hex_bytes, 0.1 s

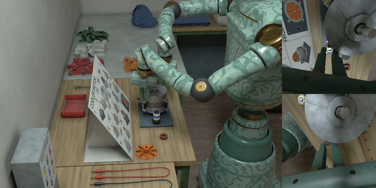R 102 826 1399, 1 100 -1, -98 1 20, 14. L 11 826 1283, -1 100 0, 98 1 -21, 14. Base. Camera 946, 0 53 85, 100 1 0

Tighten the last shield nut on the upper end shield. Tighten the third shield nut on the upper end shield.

7FB7F8806800803925EF68057FC7FE800803918EF5800800800
